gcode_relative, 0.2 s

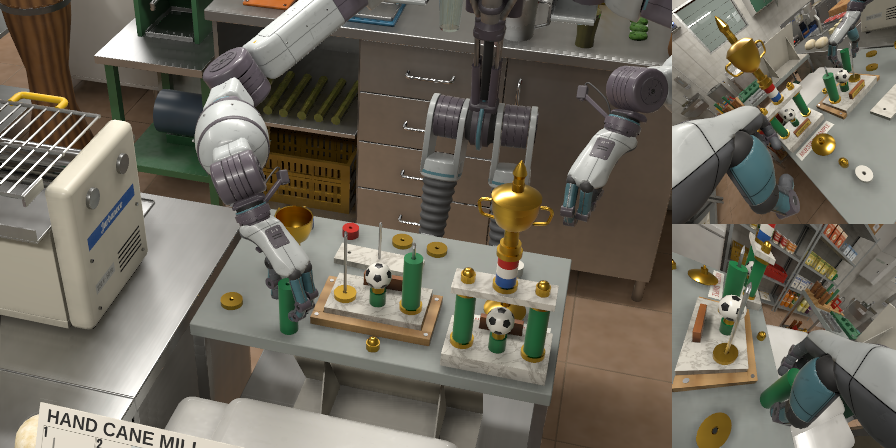R 808 -232 72, 0 -1 -100, 58 82 -1, 47, tips 21 24 153, 34 91 155, 9 92 155. L 577 269 205, 0 0 -100, -95 33 0, 29, tips 24 -24 133, 24 -92 135, 9 -54 93. Base. Camera 2157 236 1273, -78 -22 -58, -27 96 0

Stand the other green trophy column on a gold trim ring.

T1 G91 G1 X0.0 Y0.0 Z0.0 A0.0 B0.0 C0.0 S37.6
T1 M100 (thumb) 0.0 3.0 0.0
T1 M100 (index) 0.0 -3.0 0.0
T1 M100 (middle) 0.0 -3.0 0.0
T2 G91 G1 X0.0 Y0.0 Z0.0 A0.0 B0.0 C0.0 S29.8
